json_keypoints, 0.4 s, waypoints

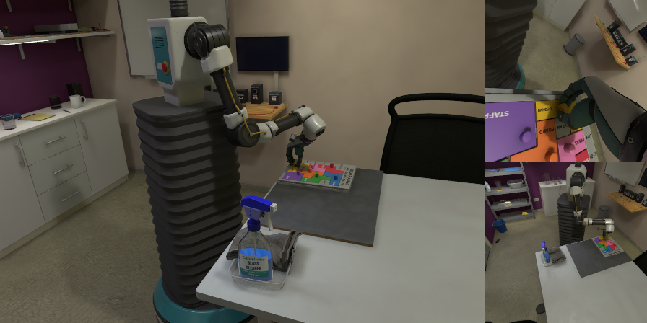R 378 -194 46, 5 2 -100, 2 100 2, 17, tips 15 30 124, 24 63 125, 7 61 125, -10 43 56, -22 42 51. Base. Camera -603 -1260 664, 51 77 -38, 82 -57 -5
{"arm": {"points": [372.2, -196.9, 166.0, 377.6, -212.8, 45.7, 378.3, -175.5, 46.6], "thumb": [15.4, 29.5, 124.4], "index": [24.2, 62.9, 125.2], "middle": [6.7, 60.8, 125.3], "ring": [-10.0, 42.5, 56.5], "little": [-22.0, 41.6, 51.4]}, "base": [0.0, 0.0, 0.000]}

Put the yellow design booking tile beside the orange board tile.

{"arm": {"points": [372.9, -196.8, 176.8, 378.3, -214.7, 56.4, 379.1, -173.4, 57.4], "thumb": [15.4, 28.7, 124.3], "index": [24.2, 64.7, 125.2], "middle": [6.7, 64.8, 125.2], "ring": [-9.9, 41.4, 64.2], "little": [-22.0, 40.5, 57.4]}}
